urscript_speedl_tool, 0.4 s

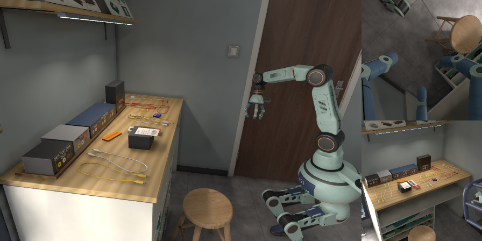R 528 497 1330, -6 96 -28, -96 -14 -25, 73, tips 0 -52 147, 36 20 143, -36 20 143. Base. Camera 569, 3 39 92, 100 -7 0

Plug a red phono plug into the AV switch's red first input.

speedl(in_tool([0.071, 0.138, -0.022, -0.55, 0.00, 1.25]), a=5)
rq_move(181)
set_thumb([0.000, 0.036, -0.029])
set_index([-0.026, -0.014, -0.016])
set_middle([0.026, -0.014, -0.016])
set_base([0.000, 0.000, 0.000])
